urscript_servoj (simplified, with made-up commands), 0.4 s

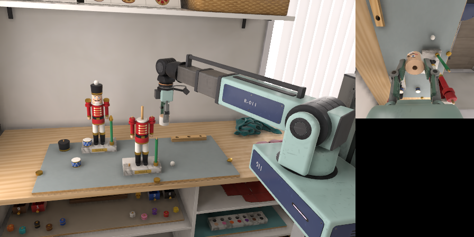R joints 62 91 90 90 0 -91 -65, 348 -568 214, 0 0 -100, -5 100 0, 43. Torso joints 698. Base. Camera 585 594 705, -23 -89 -38, -97 23 6
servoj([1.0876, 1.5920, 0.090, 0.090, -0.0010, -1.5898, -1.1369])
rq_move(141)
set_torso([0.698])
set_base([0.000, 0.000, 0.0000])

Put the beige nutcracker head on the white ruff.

servoj([1.0438, 1.6775, 0.090, 0.090, -0.0029, -1.6762, -0.3030])
rq_move(167)
